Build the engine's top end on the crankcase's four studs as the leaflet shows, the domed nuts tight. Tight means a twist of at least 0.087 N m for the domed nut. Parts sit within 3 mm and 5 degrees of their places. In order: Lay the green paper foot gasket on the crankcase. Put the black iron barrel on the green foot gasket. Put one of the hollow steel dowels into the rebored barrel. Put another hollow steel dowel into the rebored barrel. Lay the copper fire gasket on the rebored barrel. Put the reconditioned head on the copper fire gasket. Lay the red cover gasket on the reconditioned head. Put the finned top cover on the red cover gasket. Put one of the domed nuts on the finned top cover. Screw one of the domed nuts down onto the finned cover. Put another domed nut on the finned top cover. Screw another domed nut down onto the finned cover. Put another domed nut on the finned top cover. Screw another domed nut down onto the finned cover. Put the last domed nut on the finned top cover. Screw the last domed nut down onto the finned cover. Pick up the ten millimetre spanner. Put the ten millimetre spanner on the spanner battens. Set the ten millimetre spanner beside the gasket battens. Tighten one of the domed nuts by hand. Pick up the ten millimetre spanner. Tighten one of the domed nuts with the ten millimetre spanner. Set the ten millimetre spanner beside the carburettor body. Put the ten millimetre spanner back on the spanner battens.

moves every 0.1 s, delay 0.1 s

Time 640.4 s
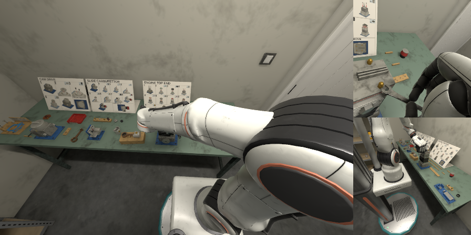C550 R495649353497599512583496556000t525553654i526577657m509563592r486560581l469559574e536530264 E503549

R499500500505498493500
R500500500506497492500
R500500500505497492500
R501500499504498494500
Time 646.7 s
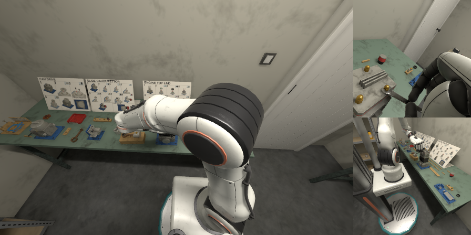C550 R490649354519596519592476530000t525552655i527577658m509563592r486560581l469559574e516536277 E503549

R498500499500507500500
R497500499500507500500
R497500499500506500500
hold
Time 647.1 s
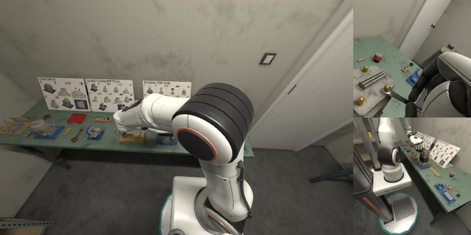C550 R489649353521596517594476523000t525552655i527577658m509563592r486560581l469559574e514537280 E503549

hold
hold
R499499499501503500500
R497499499501507500500
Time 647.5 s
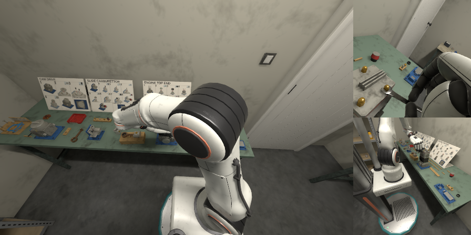C550 R488649353521596516595476520000t525552655i527577658m509563592r486560581l469559574e513538280 E503549

R497499499500507500500
R498499499499506500500
R499499499500504501500
hold
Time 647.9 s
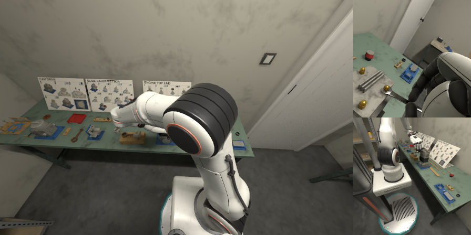C550 R487649353523596515596476511000t525552655i527577658m509563592r486560581l469559574e510539283 E503549

R501499499500500500500
hold
hold
R499499499500503500500
